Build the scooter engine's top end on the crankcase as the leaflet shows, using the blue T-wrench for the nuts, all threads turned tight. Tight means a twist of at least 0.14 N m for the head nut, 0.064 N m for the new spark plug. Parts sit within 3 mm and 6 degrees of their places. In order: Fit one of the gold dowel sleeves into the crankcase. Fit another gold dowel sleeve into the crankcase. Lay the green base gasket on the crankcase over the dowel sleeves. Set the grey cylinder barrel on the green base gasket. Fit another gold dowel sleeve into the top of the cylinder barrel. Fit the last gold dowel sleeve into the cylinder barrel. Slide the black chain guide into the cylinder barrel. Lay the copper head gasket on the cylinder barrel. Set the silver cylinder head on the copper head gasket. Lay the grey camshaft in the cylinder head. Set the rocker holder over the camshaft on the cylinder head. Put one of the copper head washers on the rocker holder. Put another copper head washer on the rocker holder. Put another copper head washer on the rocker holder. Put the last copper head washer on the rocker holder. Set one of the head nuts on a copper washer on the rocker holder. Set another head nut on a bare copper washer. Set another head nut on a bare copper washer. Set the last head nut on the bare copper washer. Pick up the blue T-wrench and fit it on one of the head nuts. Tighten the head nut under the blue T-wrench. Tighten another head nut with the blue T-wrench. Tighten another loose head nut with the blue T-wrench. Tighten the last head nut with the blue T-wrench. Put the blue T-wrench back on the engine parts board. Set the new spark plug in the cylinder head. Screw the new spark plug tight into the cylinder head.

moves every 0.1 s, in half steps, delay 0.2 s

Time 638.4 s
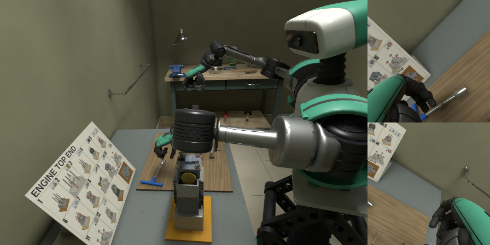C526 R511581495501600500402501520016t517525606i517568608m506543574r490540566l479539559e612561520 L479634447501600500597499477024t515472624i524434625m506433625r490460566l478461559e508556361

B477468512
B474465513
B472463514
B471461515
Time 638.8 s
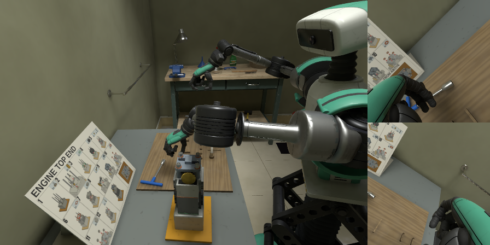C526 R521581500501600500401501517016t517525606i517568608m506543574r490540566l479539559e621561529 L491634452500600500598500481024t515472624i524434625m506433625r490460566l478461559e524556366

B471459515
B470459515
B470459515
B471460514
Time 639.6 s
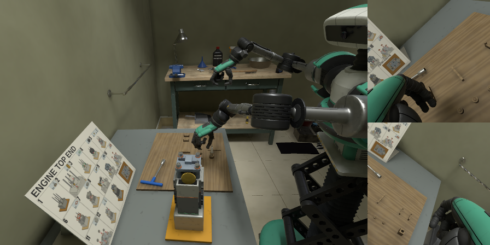C526 R548581516501600500400501508016t517525606i517568608m506543574r490540566l479539559e644561553 L522633465500600500599500489024t515472624i524434625m506433625r490460566l478461559e561556382

B483477508
B487482506
B491488505
L497500496500500500500 B495493503
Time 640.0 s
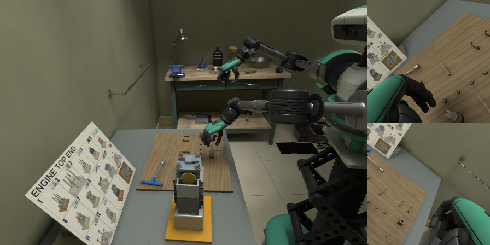C526 R556581522501600500400501505016t517525606i517568608m506543574r490540566l479539559e651561560 L532633470500600500600500492024t515472624i524434625m506433625r490460566l478461559e572556388

hold
hold
hold
R500498500 L500500500
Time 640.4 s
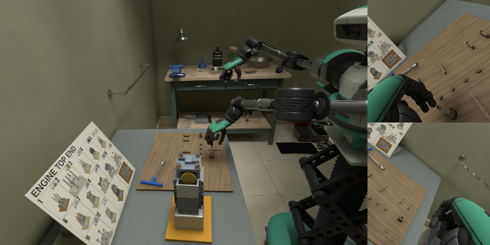C526 R558581523501600500400501504016t517525606i517568608m506543574r490540566l479539559e652561561 L534633470500600500600500493024t515472624i524434625m506433625r490460566l478461559e574556388

hold
hold
hold
hold
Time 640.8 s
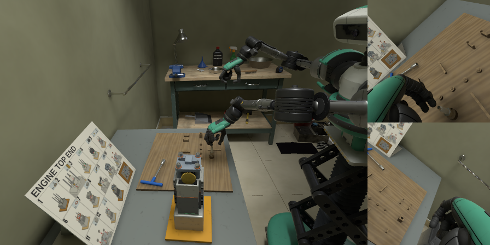C526 R558581523501600500400501504016t517525606i517568608m506543574r490540566l479539559e652561561 L533633470500600500600500493024t515472624i524434625m506433625r490460566l478461559e574556388

L491508504
L481518510
L482524512
L485526509
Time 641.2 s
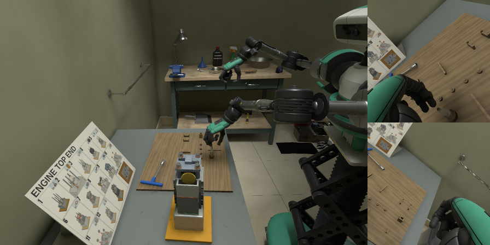C526 R557581522501600500400501504016t517525606i517568608m506543574r490540566l479539559e652561561 L531635471500600500600500493024t515472624i524434625m506433625r490460566l478461559e574558390

L491524506
L498522500
L500518500
L502514500
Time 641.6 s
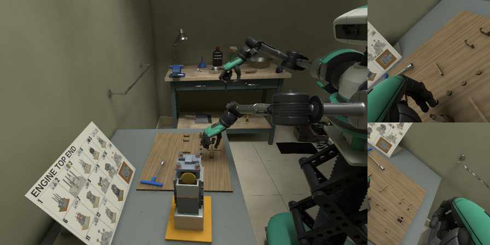C526 R557581523501600500400501504016t517525606i517568608m506543574r490540566l479539559e652561561 L529641473500600500600500493024t515472624i524434625m506433625r490460566l478461559e574562393

hold
hold
hold
Lt500494500i500504500m500505500
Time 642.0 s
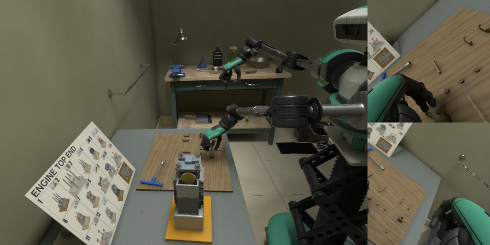C526 R557581523501600500400501504016t517525606i517568608m506543574r490540566l479539559e652561561 L529643473500600500600500493024t515472624i524434625m506433625r490460566l478461559e574563393

L500500500
Lt500495500i500504500m500505500
Lt500496500i500504500m500505500
Lt500496500i500504500m500505500
Lt500496500i500504500m500505500
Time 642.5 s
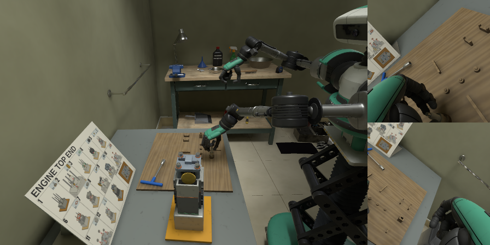C526 R557581523501600500400501504016t517525606i517568608m506543574r490540566l479539559e652561561 L529643473500600500600500493012t515466624i524439625m506440625r490460566l478461559e574563393

Lt500496500i500504500m500505500
Lt500496500i500504500m500505500
Lt500501500i499505500m500501500
Lt500496499i499501500m500501499
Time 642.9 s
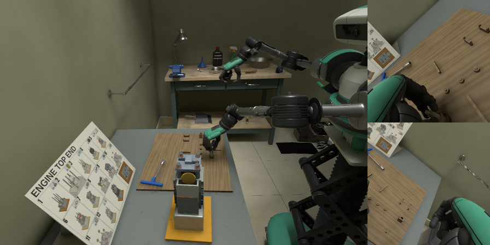C526 R557581523501600500400501504016t517525606i517568608m506543574r490540566l479539559e652561561 L529643473500600500600500493004t515463625i524443625m506445626r490460566l478461559e574563393

Lt501490497i499502499m500503498r500500498l501500499
Lt502484495i499504498m500506497r500500497l501500497
Lt501489496i499504498m500505498
Li499506498m500506498r500500497l501500497
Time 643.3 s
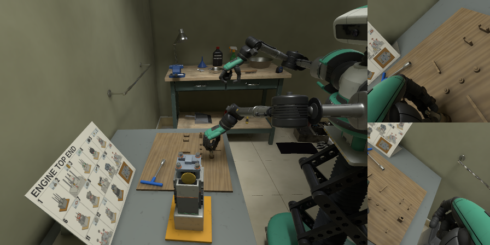C526 R557581523501600500400501504016t517525606i517568608m506543574r490540566l479539559e652561561 L529643473500600500600500493002t515461624i524443626m506446625r490460564l479461558e574563393

Lr500500497
Lr500500497l501499498
Lr500500497l500500498
hold
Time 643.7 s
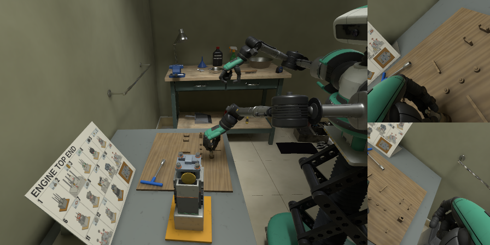C526 R557581523501600500400501504016t517525606i517568608m506543574r490540566l479539559e652561561 L529643473500600500600500493001t515461624i524444625m507447626r490460561l479460555e574563393

L500494500t501489496r500499497l500500498
L500486500t501488496m499505497
L500480500l500499498
L500478500r500499499
L500472500i498506498l500499499e500480498
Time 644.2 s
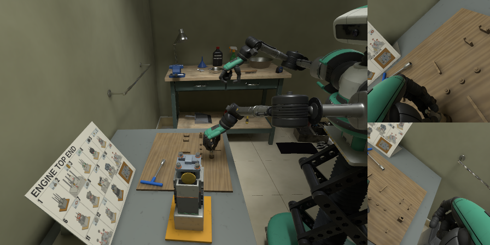C526 R557581523501600500400501504016t517525606i517568608m506543574r490540566l479539559e652561561 L529641473500600500600500493001t515461624i524444625m506447625r490459558l479460552e574562392

L500466500
L500460500t501491497i498506498m500503499r500499499l500499499
L500458498
L500466498
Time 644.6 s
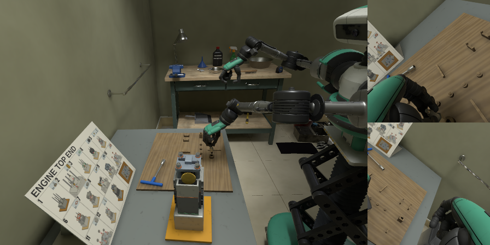C526 R557581523501600500400501504016t517525606i517568608m506543574r490540566l479539559e652561561 L529635473500600500600500493000t515461624i524443626m506447625r490459557l478459551e574558391

L500484500
hold
hold
L500498500
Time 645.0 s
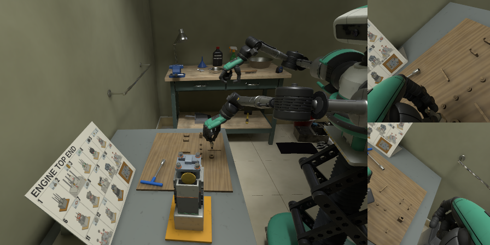C526 R557581522501600500400501504016t517525606i517568608m506543574r490540566l479539559e652561561 L529629473500600500600500493001t515461624i524443626m506447625r490458556l478459550e574556390

L499492492
L492482479502500500500
L484470460e499480462
L479456441502500500500e501470443
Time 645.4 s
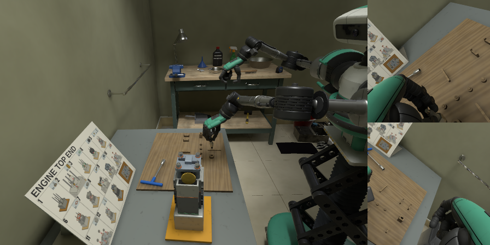C526 R557581523501600500400501504016t517525606i517568608m506543574r490540566l479539559e652561561 L529628472500600500600500493001t515461624i524443626m506447625r490458556l478459550e574556390

L474446430e505470430
L471440424502500500500e510474423
L471440422504500497500e513474428
L471440422
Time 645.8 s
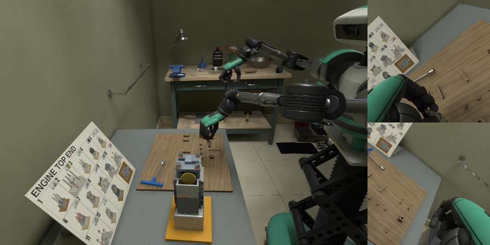C526 R557581523501600500400501504016t517525606i517568608m506543574r490540566l479539559e652561561 L524619459500600501600500493001t515461624i524443626m506447625r490458556l478459550e574550378

L471440422502500500500
L469438422502498500500
L469440422502498500500
L471440422502500500500e526484446
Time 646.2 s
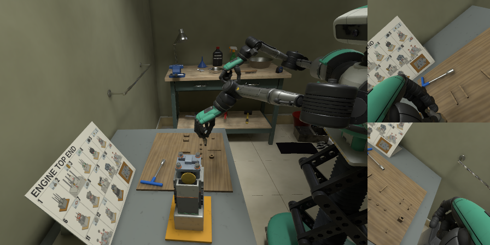C526 R557581523501600500400501504016t517525606i517568608m506543574r490540566l479539559e652561561 L516604440500600504600500493001t515461624i524443626m506447625r490458556l478459550e579545359

L471440422502500500500e527486450
L471438422504500499500e524490457
L471440422e525490461
L469438422502500500500
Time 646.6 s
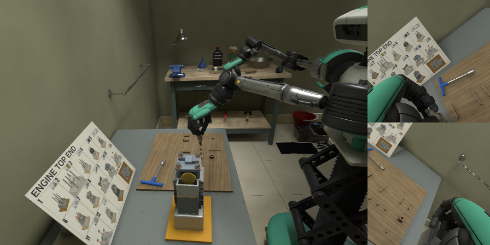C526 R557581523501600500400501504016t517525606i517568608m506543574r490540566l479539559e652561561 L510591423500600506600500493001t515461624i524443626m506447625r490458556l478459550e585543348

L471444424502500500500
L472442428
L476450437502500500500
L481462453
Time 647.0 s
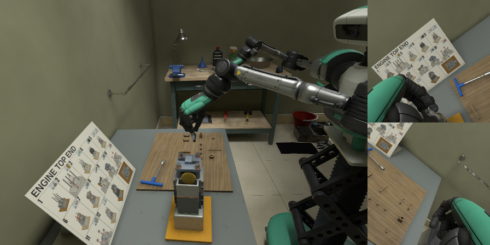C526 R557581523501600500400501504016t517525606i517568608m506543574r490540566l479539559e652561561 L504580408500600507600500493001t515461624i524443626m506447625r490458556l478459550e589542343

L489476472
hold
hold
hold
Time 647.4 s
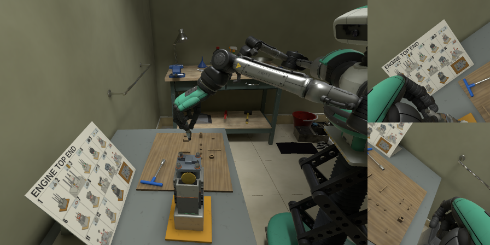C526 R557581522501600500400501504016t517525606i517568608m506543574r490540566l479539559e652561561 L501573399501600508600500493001t515461624i524443626m506447625r490458556l478459550e591541340

hold
L505518503499498504500t500492497i499507497r499499500
L508536509497498507500
L509552513497498507500e506510489
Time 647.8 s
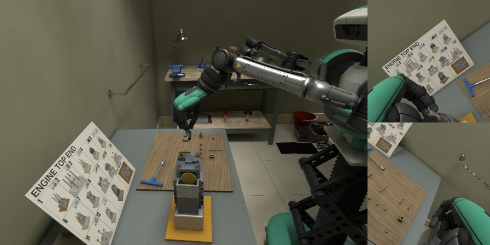C526 R557581523501600500400501504016t517525606i517568608m506543574r490540566l479539559e652561561 L501574400499600508600501494001t515461624i524444625m506447625r490458556l478459550e591542340

L511560516496498509500
L513562516496498511500
L513560516496500509500
L511554514497500507500
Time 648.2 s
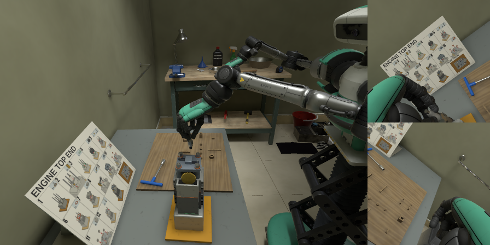C526 R557581523501600500400501504016t517525606i517568608m506543574r490540566l479539559e652561561 L503586403493600505600508495000t514461624i524445625m506447625r490457556l478459550e592545338

L509544513497498507500
L505524507
L502506502
Lt502491497i498505498
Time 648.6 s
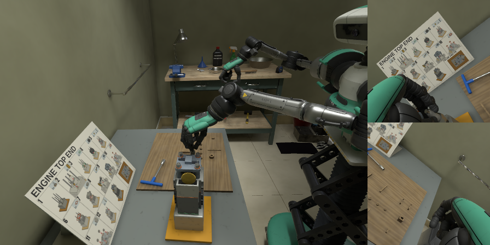C526 R557581523501600500400501504016t517525606i517568608m506543574r490540566l479539559e652561561 L505596405488599503599512496000t514461624i524445625m506447625r490457556l478459550e591548337

hold
hold
L498500502498496500500
L496500503494492499500
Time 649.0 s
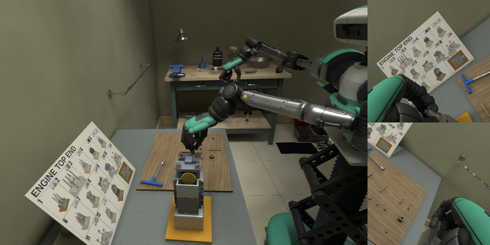C526 R557581522501600500400501504016t517525606i517568608m506543574r490540566l479539559e652561561 L505596405488599503599512496001t515461624i524444625m506447625r490457556l478459550e591548337

L496500503493490497500
L496498503493490497500
hold
L500500500498498500500
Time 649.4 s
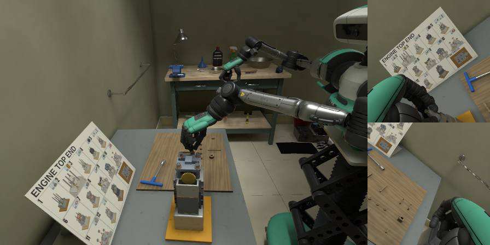C526 R557581523501600500400501504016t517525606i517568608m506543574r490540566l479539559e652561561 L504596405490599498599510502001t515461624i524444625m506447625r490457556l478459550e589547340

hold
hold
L500504500498502500500e500494502
L498508498496502501500
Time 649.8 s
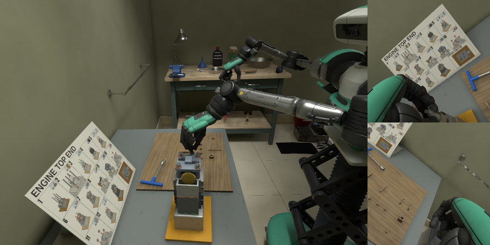C526 R557581522501600500400501504016t517525606i517568608m506543574r490540566l479539559e652561561 L504596405490599497599510503001t515461624i524444625m506447625r490457556l478459550e588546341

L498508498496502503500
L498510498496504503500
hold
L500500498
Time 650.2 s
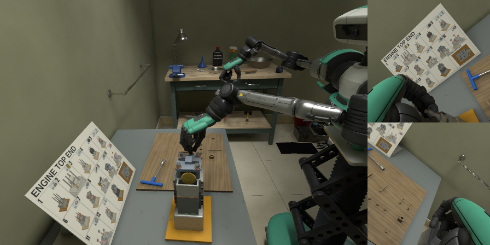C526 R557581523501600500400501504016t517525606i517568608m506543574r490540566l479539559e652561561 L503598405489599495599511501001t515461624i524444625m506447625r490457556l478459550e588546341

L498500498
L498504498
L497506496
L497506496
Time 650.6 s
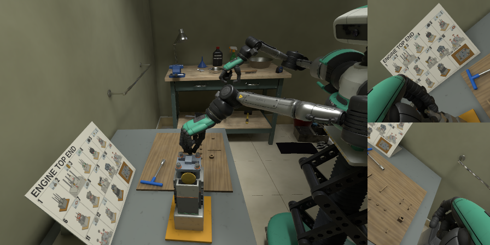C526 R557581523501600500400501504016t517525606i517568608m506543574r490540566l479539559e652561561 L503599405488599494599512500001t515461624i524444625m506447625r490457556l478459550e588546341

hold
hold
L500502500
L502506500
L502508500
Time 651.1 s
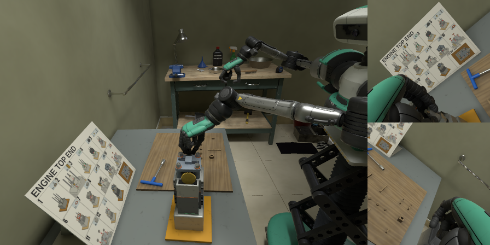C526 R557581522501600500400501504016t517525606i517568608m506543574r490540566l479539559e652561561 L502600404488599494599512500001t515461624i524444625m506447625r490457556l478459550e588547341

L502508500
hold
L501500504t501494499i499505499m500503499
Lt500498500i500502500m500501500
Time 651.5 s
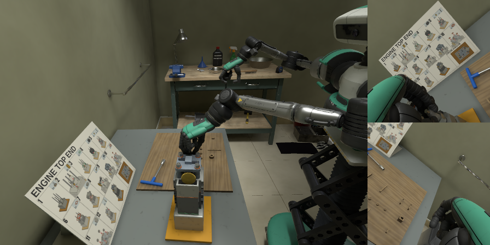C526 R557581522501600500400501504016t517525606i517568608m506543574r490540566l479539559e652561561 L503601404488599494599512500001t514461624i524444625m506447625r490457556l478459550e588548341

Lt500501500i500499500m500499500
Lt500501500
Lt500502499i500498499m500498499
Lt500503500i500497500m500497500
Lt501506500i500494500m500492500r500501501l500501501
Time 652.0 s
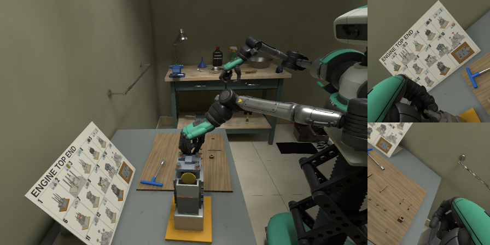C526 R557581522501600500400501504016t517525606i517568608m506543574r490540566l479539559e652561561 L503601404488599494599512500004t514463624i524442625m506446625r490457556l478459550e588548341

Lt501509500i500491500m500486500r500500503l500501503
Li500494500m501486500r500501504l501502506
Lt500504500i500498500m501494500r501503504
Lm500501500r500502504l501500502
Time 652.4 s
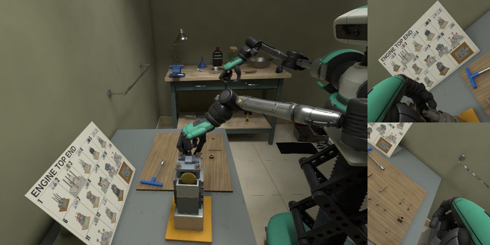C526 R557581523501600500400501504016t517525606i517568608m506543574r490540566l479539559e652561561 L503602405488599494599512500023t515471624i524434625m506432625r490458559l478460554e588548341

Lr500502503l500500502
Lr500500502
Lr500500502l500500502
Lr500500502l501500502
Lr500500502
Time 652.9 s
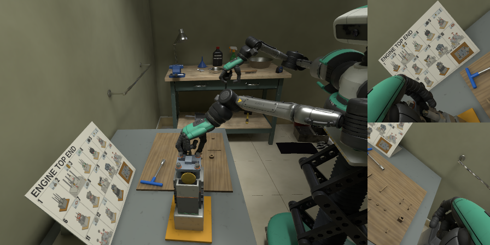C526 R557581523501600500400501504016t517525606i517568608m506543574r490540566l479539559e652561561 L503602405488599494599512500024t515472624i524434625m506433625r490460565l478461558e588548341

Rt500498504i499504505
Rt500488514i497515515 Lr500499501
Rt502475517i498528515
Rt501469511i500530507
Rt498477503i501519501
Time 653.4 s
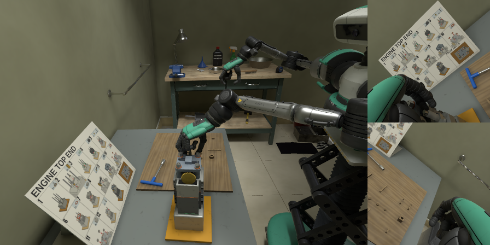C526 R557581523501600500400501504038t518512620i514586623m506543574r490540566l479539559e652561561 L503602404488599494599512500024t515472624i524434625m506433625r490460566l479461559e588548341

Rt497488499
Rt497495499
hold
hold
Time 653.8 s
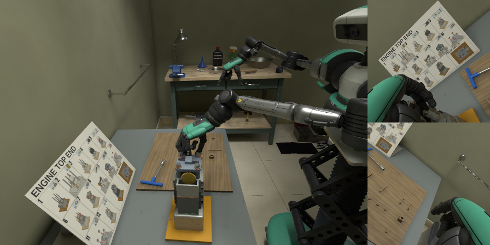C526 R557581523501600500400501504071t516489623i515605624m506543574r490540566l479539559e652561561 L503602404488599494599512500024t515472624i524434625m506433625r490460566l479461559e588548341

R491502485496498499500t500503501i500498501 L500480500
R480504469492494500500t500506502i500495502 L500460500
R468508451485492499500t500519504i500481504m500500498r500500498l500500498 L502444500
R459510436482490499500t500503501i500497501m499500500r500500501l500500501 L506442499500502498500e506474501
R452512428480488500500t500503499i500498499m500500501r500500501l500500501 L524448499501510494500e517480484
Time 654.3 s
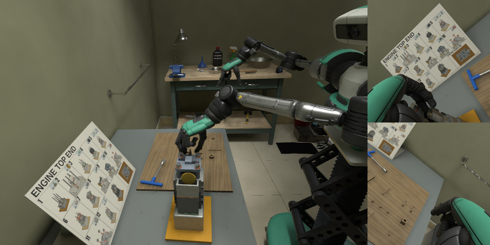C526 R555582518501600496400501501065t515492624i515601625m506543574r490540566l479539559e647562560 L503596404488599494599512500024t515472624i524434625m506433625r490460566l479461559e589546341

R449512422477486498500t500504498i500499498r500500501 L547460499500520492500
R448512420477486498500t500507499i500492499 L565470500502528491500
R450512420477488498500t500509499i500490499 L575476498504534489500
R448512420476488501500t500511500i500488500 L577480500504534487500
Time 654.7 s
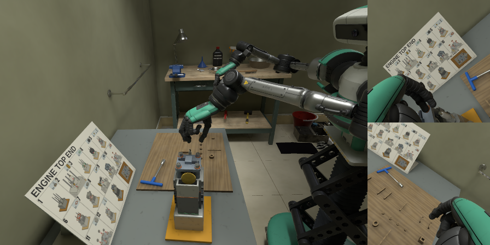C526 R544584501505598480400503492051t515502625i515592626m506543574r490540566l479539560e634565554 L510586404491600495599508490024t515472624i524434625m506433625r490460566l479461559e594544335

R449512422476488501500t500511500i500487500e450514461 L573484500504532487500
R449514426478488500500t500511500i500488500 L559488501502526489500
R454512431480488500500t500509500i500488500 L541490500503520493500
R463510446484492499500t500509500i500495500 L520494500501510496500
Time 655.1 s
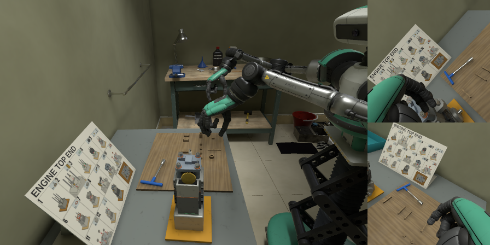C526 R535587485508594466401502483033t515513625i515579625m506543575r490540566l479539560e625568547 L524582404498600499595502469024t515472624i524434625m506433625r490460566l479461559e600545329

R474506462488496500500t500507500i500496500
R488504482494498501500t501509498i501489497m500500498r500500498l500500499
R497500496t500501500i499498500m499500500r500500499l501500500
R500498500t500506499i500495499m500500499
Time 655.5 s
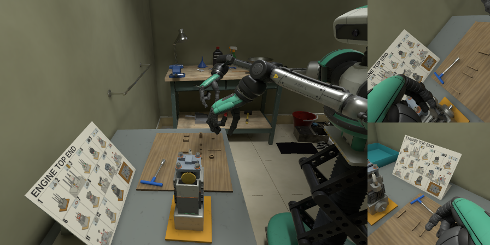C526 R527589472512588455403501476016t515525624i516568625m506543574r490540566l479539560e617571538 L530581404501600500592499461024t515472624i524434625m506433625r490460566l479461559e602546327

Rt501516496i502486496m500500498r500500498l500500498
Rt500499501i500503501m500500501r500500501l500500501
Rl500500501 B503508506
Rt499490502 B508521515
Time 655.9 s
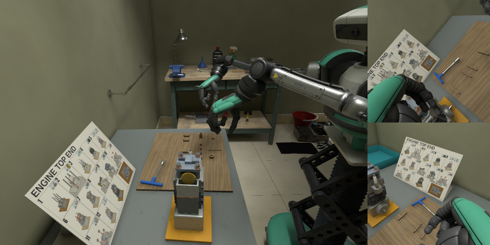C526 R527589472512588455403500476000t516537622i517556622m506543572r490540564l479539558e617571538 L530581404501600499592499461024t515472624i524434625m506433625r490460566l479461559e602546327

L497502493 B513535524
B516545531
B518552536
B519553537
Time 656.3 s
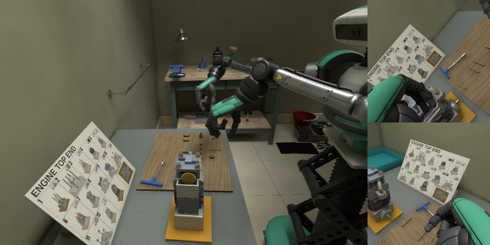C526 R519589456514588455404500471013t515527624i516567626m506543575r490540566l479539560e602571522 L526580389501600499594499466024t515472624i524434625m506433625r490460566l479461559e602546311

B518549534
B514540528
B510528520
B505514510
